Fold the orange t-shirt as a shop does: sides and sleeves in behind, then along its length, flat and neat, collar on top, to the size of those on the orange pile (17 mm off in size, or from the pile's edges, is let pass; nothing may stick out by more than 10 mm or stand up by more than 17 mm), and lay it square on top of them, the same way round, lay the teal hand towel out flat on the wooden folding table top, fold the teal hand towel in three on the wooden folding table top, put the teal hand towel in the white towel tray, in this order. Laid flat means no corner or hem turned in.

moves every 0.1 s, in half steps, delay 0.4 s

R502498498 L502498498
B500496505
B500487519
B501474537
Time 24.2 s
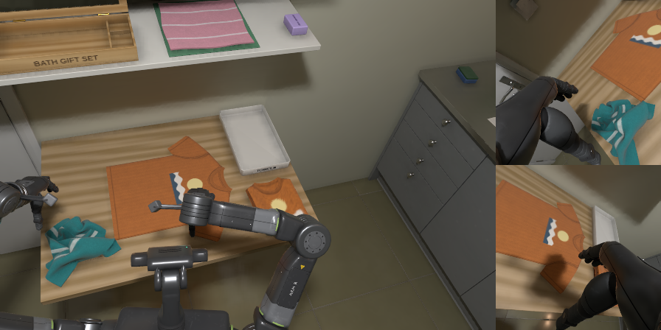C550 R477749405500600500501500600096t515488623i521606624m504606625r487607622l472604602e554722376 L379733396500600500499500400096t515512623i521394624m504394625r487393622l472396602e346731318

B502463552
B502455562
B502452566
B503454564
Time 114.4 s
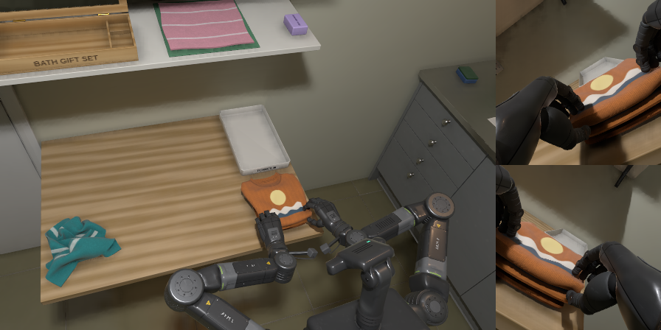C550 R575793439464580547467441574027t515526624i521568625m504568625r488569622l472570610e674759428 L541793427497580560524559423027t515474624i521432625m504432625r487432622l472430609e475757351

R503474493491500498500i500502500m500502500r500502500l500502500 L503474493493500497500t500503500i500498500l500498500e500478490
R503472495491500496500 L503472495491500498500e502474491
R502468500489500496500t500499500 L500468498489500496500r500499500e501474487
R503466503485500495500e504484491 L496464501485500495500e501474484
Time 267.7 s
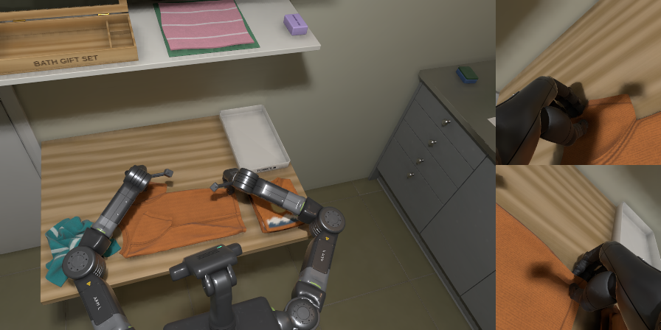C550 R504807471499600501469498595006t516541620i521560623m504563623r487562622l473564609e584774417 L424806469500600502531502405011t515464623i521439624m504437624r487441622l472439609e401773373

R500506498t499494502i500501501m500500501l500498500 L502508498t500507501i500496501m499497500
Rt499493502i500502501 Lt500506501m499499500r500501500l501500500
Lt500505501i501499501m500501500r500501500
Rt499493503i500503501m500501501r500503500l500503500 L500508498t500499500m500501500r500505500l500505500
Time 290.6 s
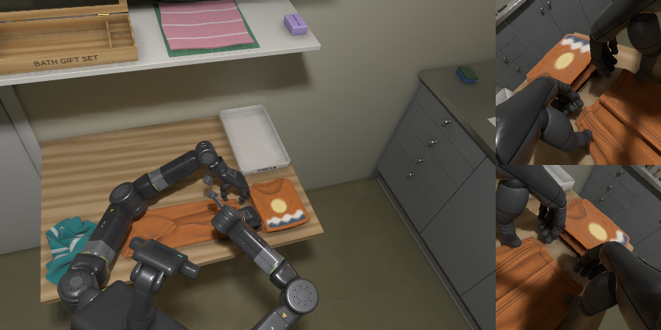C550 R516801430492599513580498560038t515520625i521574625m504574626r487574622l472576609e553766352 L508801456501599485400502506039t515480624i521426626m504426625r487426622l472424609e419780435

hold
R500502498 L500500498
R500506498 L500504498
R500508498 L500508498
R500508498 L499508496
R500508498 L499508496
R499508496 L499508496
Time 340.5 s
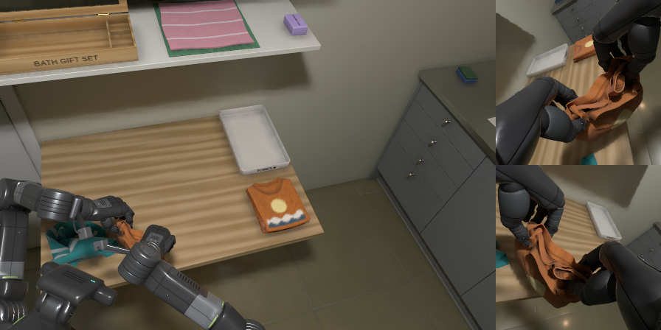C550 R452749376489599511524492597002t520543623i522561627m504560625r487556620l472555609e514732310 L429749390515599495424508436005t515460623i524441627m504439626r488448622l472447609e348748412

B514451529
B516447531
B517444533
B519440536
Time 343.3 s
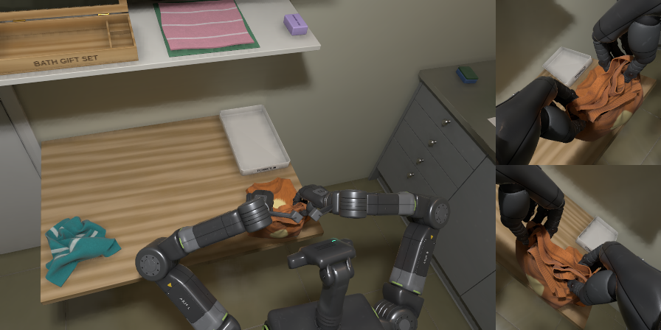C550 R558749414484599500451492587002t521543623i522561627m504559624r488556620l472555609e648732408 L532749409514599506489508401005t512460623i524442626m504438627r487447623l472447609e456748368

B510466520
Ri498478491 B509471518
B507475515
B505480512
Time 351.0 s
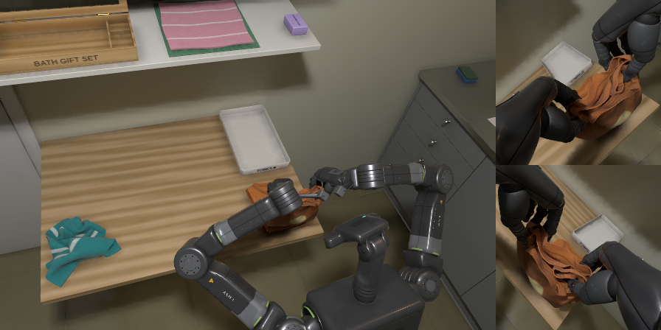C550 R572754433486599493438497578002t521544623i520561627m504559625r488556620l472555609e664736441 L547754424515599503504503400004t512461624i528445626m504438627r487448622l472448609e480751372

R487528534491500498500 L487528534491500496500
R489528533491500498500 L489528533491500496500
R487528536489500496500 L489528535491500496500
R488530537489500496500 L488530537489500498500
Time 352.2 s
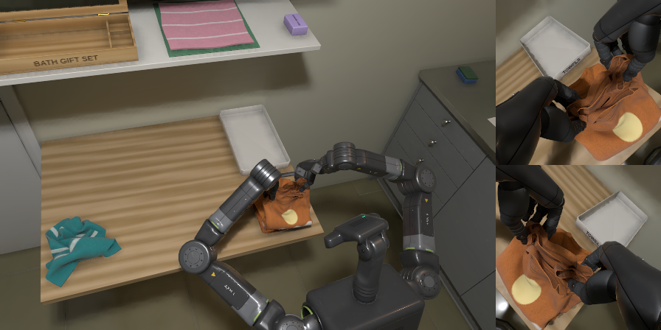C550 R565771452494596473438518577001t519544623i517561627m504558624r488555620l472555609e658749448 L540771443522596483503482402004t512462624i528446626m504439627r487449622l472448609e482762379

R490528529489500494500 L490528529489500496500i494517492
R492528528489500496500 L489528527489500496500i498519492
R491528526491500496500 L491528524489500496500
R491528526491502496500 L491526524491500498500i501519492
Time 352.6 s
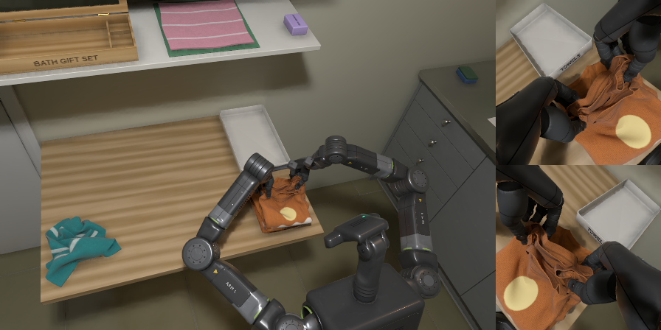C550 R563778459496593465439526575001t519544623i517561627m504558624r488555620l472555609e654753449 L537778450526594476503474403005t511461624i526445626m504439627r487449622l472448609e485765383

R493524522491502496500 L493522522493500497500
R494522518493500497500 L492522518493500497500
R495520515494500499500 L495520515493500497500l500501500
R497518515496500499500 L495518513494498499500
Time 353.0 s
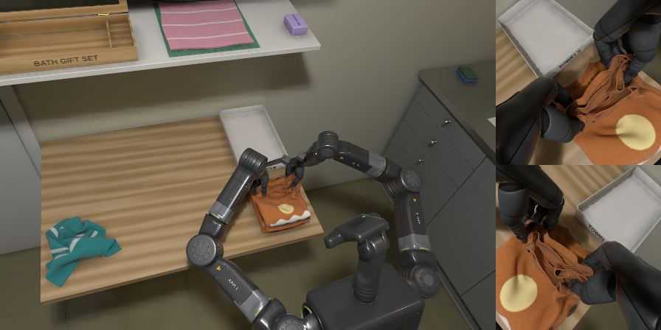C550 R561783464499591458440533572001t519544623i517561627m504558624r488555620l472555609e650755450 L535784455528591468502466406005t509461624i517444626m504439627r487449622l472448609e487767386

R498510509496500499500 L498510509
L500502502498500500500
hold
R502496498 L502496498
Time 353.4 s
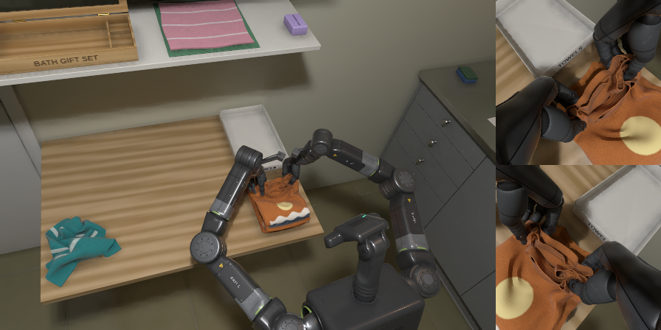C550 R559788469501588453441538571001t519544623i517561627m504558624r488555620l472555609e646758451 L534788459530588464501462408004t512462624i526445626m504439627r487449622l472448609e490769388

hold
hold
hold
hold
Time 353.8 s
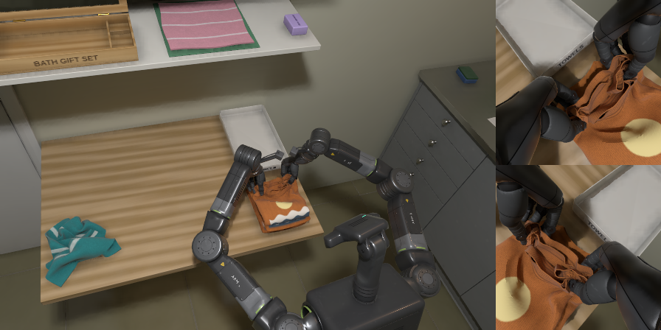C550 R559790470502587451441540570001t519544623i517561627m504558624r488555620l472555609e645759451 L533790460530587462501460408004t512462624i526445626m504439627r487449622l472449609e491769390

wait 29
R500500500 L500500500498500498500
R500502500498500498500t496498500i503493498m500497501r500500502l500503500 L500502500
R500504502495500497500t495493501 L500504502495500497500
R498502500493500497500t495501500i503491498m500499500r500500501l500499500 L498504502495500497500
R498502502493500497500t499517495i501488496m500498498r500496500 L498504502493500497500
R498502500493500497500t502530487i500484493m500495496 L498504502493500497500
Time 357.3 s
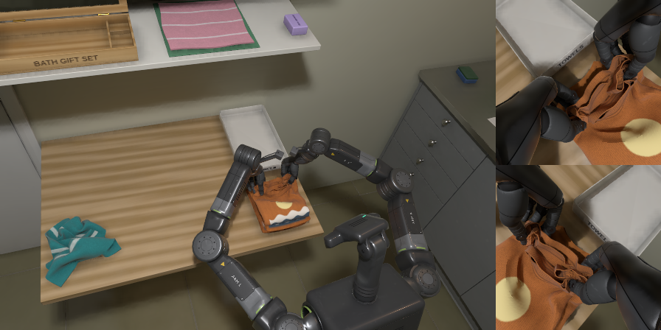C550 R559790470501587451441540570001t519543623i517561627m504558624r488555620l472555609e645759451 L533790461531587461501459409004t512462624i526445626m504439627r487449622l472449609e491769390

R500502502493500497500t503532484i499482492m501493496 L500502502493500497500
R498502502t502530485m501492496 L500502502495500497500
R498500502t501523490i497485494m500493497r500500499l500501500 L500500502t505476490i495514494m500511495r500500499l500498500
R498498502t498507497i497494498m500497499r500504500l500504500 L498498502500500500500t504490497i496506497m500506497r500496500l500494500
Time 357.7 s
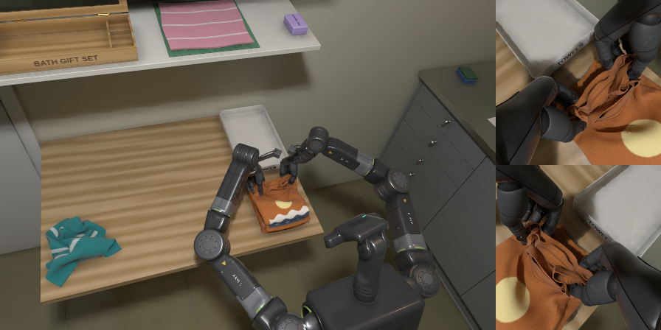C550 R558791470503585448442544568004t516538625i521557626m504558626r487555622l472555610e643759451 L533791461532585459500456410005t512462624i526445626m504439627r487449622l472449609e492770391

R500498502502500502500t498496500i498500499m499500500r500506500l500505500 L498498502502500502500t503502500i496498499m500503498r500493500l500491500
R500496502504500501500t498495500i500500499m500501500l500506500 L500498502505500503500i498498499r500493500l500494500
R500498502504500501500t498493500i501502499m500503500r500505500l500506500 L500498502t503504500i497495499m500500498r500493500l500493500
R499496504504500501500m500502500l500503500 L500496502504500501500t503501500m500500499r500496500l500497500
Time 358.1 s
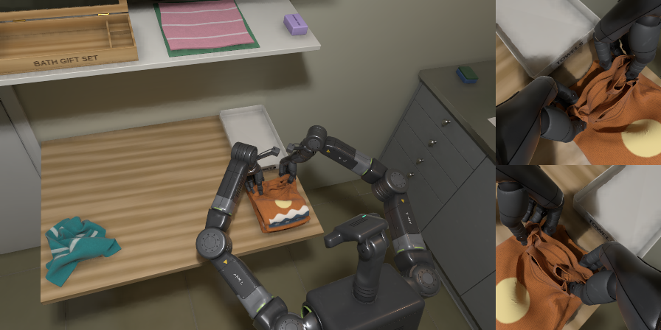C550 R558791471504584445442547567003t517540624i521558626m504558625r487553622l472555609e641760451 L533791462534583456500453412005t512462624i525445626m504439627r487449622l472448609e493770392

R499498504504500501500t499493500i500504500m500503500r500505500l500504500 L499496504504500501500t502504499i498494499m500497499r500495500l500495500
R499498504504500501500t500497500 L499498504504500501500i500496500m500497500
R499498504507500503500t500498500i500503500m500504500r500504500l500504500 L499498504507500503500t500505500m500495500r500496500l500496500
R499498504509500504500t501499500i500503500r500503500l500503500 L499498504509500504500t499504500i501498501m500496500r500496500l500495500
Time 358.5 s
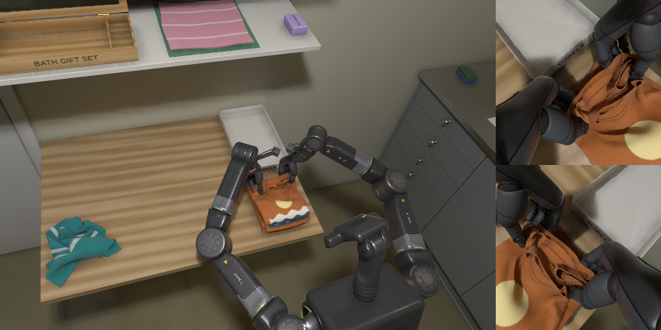C550 R558791472503585447442545568012t515533624i521560625m504560625r487560622l472562609e641760451 L532792463533584457500455411013t515467625i521440625m504440625r487440622l472439609e494769392

R499498506511500504500t500498500i500503500m500503500r500503500l501503500 L497498507511500504500t499502500
R498498509511500504500t500498500m500502500l501503500 L498498509511500504500t499502500i501497500m500497500r500497500l500496500
R498498511511500504500t500497500i500503500m500503500r500503500l500503500 L496500511511500504500
R496500511511500506500 L496500511511500504500t499503500i500497500m500497500r500497500l500497500
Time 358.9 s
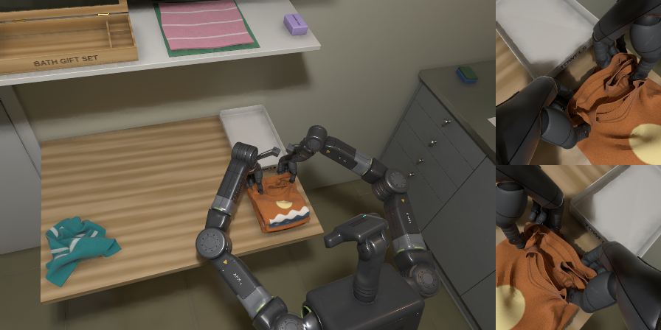C550 R557792474502587450441542569020t515529624i521564625m504564625r487565622l472566609e641760451 L532792464532586461501458409022t516472624i520435625m504435625r487435622l472434609e493770392

R496500511511500506500t500496500i500503500m500503500r500503500l500503500 L496500511511500504500
R497500513511500504500 L496498511511500506500
R495498515509500504500t500498500 L495498515511500504500
R494498518509500502500 L494498518509500504500
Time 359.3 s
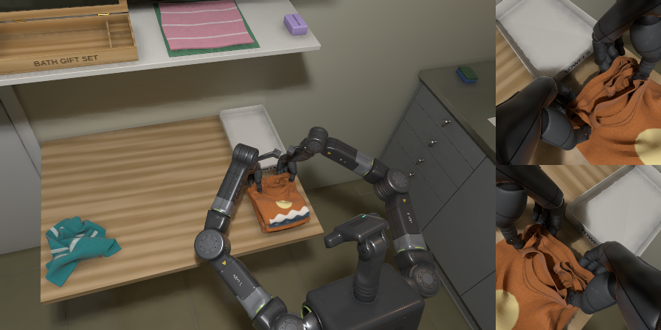C550 R556792476500590457440535572026t515527624i521567625m504567625r487568622l473570609e642759451 L531792466529590467502465406028t515474624i521432625m504432625r487432622l472429609e492770391

R492498520509500502500 L492498520509500502500
R492498520507500503500 L493498522507500503500
R493498522507500505500 L493498522507500503500e510496508
R493498522507502503500 L493498522507500503500e510492508
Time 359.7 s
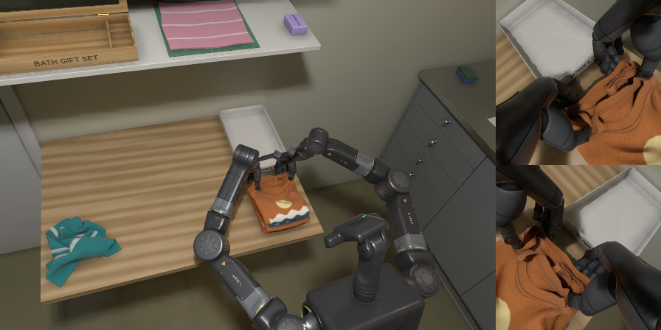C550 R555792479497593463439528574031t515524624i521570625m504570625r487570622l473572609e643760451 L530792470527593473502472404031t515476624i521431625m504430625r487430622l472428609e492770391

R494498522507500503500 L493498522507500503500
R492496520507500503500 L493496522507500503500
R493496522 L493494522
R493494522504500501500 L494492522504500501500
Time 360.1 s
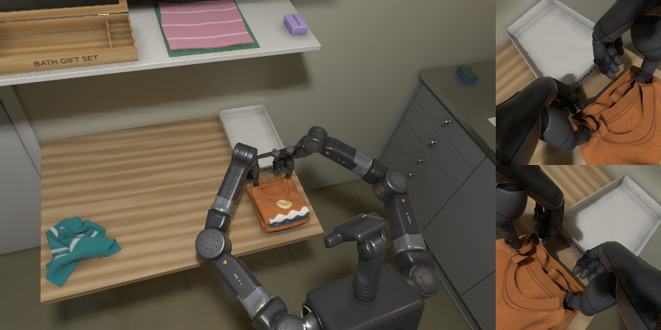C550 R553792484496594467439524576031t515524624i521570625m504570625r487570622l473572609e641760451 L528792474525594477503476403031t515476624i521431625m504430625r487430622l472428609e493770392

R494490520504500501500 L494490520504498501500
R495488515504500501500 L495490515504500501500
R498486509504500501500 L496488509504500501500
R499486504505500503500 L498486502507500503500
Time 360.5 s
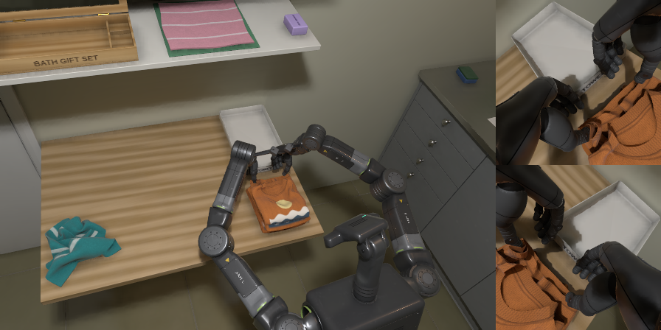C550 R552792489495595470439520576031t515524624i521570625m504570625r487570622l473572609e639760450 L526792479524595480503479402031t515476624i521431625m504430625r487430622l472428609e495769393

R500482498507500503500 L500482498
R502478498507500503500 L501478496507500503500
R503472495507500503500 L503474495507500503500
R503470495507500503500 L503470495507500503500
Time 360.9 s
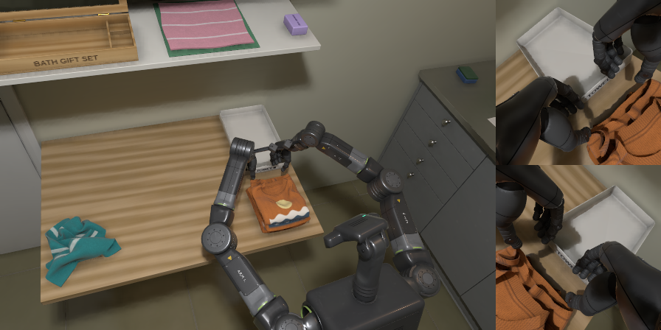C550 R550790492494596473439518577031t515524624i521570625m504570625r487570622l473572609e636759450 L525790482523596483503482402031t515476624i521431625m504430625r487430622l472428609e497768395

R503468493 L503468493507500503500
R505468493504500501500 L503466493
R504468491504500501500 L502468491504500501500
R504468491507500503500 L504468491504500501500
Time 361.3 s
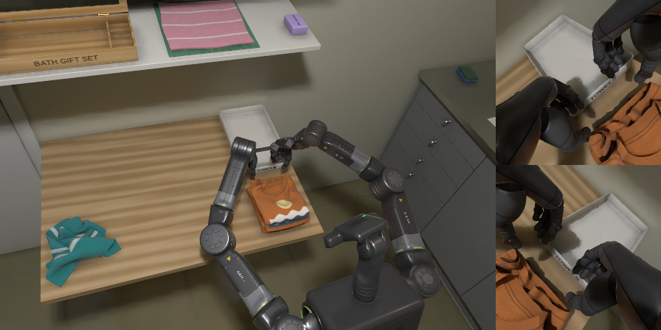C550 R550787492493597476438514577031t515524624i521570625m504570625r487570622l473572609e637758450 L525787482522597487504486401031t515476624i521431625m504430625r487430622l472428609e496767394

R504470489 L504470489504500501500
R504472489504500501500 L504472491504500501500
R503480493 L503482493
hold
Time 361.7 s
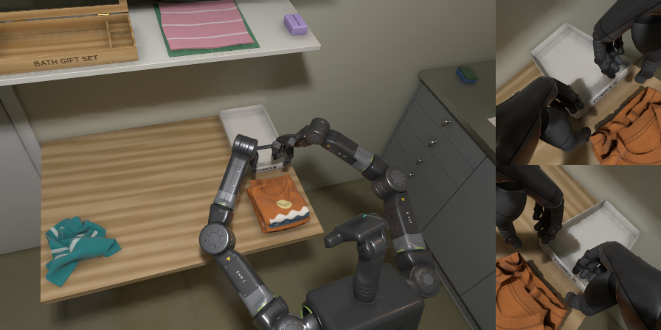C550 R551781491491598480438511578031t515524624i521570625m504570625r487570622l473572609e639755449 L525781482520597491504490401031t515476624i521431625m504430625r487430622l472428609e496764393

hold
hold
hold
R510492479502502502500t500501500 L506490478502498502500t500499500
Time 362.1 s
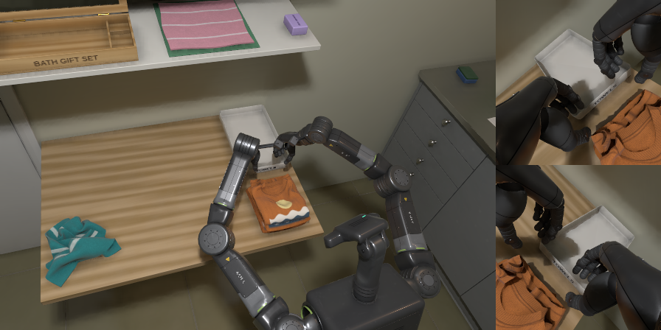C550 R551776490491598482438508578031t515524624i521570625m504570625r487570622l473572609e640752449 L526777480520598493504492400031t515476624i521431625m504430625r487430622l472428609e495762392

R521488463i500499500m500499500r500499500l500499500 L510486459503498503500t501500500m500499500r500501500l500501500e475496477
R529484445504502501500t501505500 L516482439503498505500t501496499i500503499m500501500
R531484436506502499500t500502500m500498500r500498500l500498500 L520482432503498505500t500499500i500502500r500502500l500502500
R534486429506504499500t500503500i500499500 L521484426503498505500t500497500i500502500m500501500
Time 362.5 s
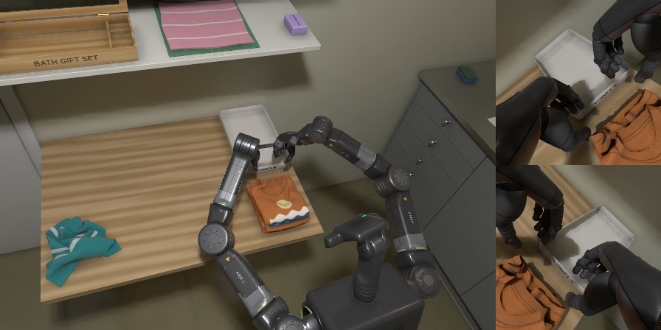C550 R551776490491598482438508578031t515524624i521570625m504570625r487570622l473572609e640752449 L526777480520598493504492400031t515476624i521431625m504430625r487430622l472428609e495762392

R535488425506504499500t500507498i500496499m500497499r500498500l500498500 L522488422503496505500t500490498i500505499m500502499l500502500
R534494421504502499500t500501500i500501500m500499500 L525492417503498505500t500501500i500501500m500500501
R534496419506500499500t500503499i500499500m500499500e541488493 L527496416505498503500t500495499i500504499m500502500r500502500l501502500
R531502418504500501500t500497501i500500501r500499500l500499500e539488492 L529502416505500503500t500503502i500499501m500501501e472502463
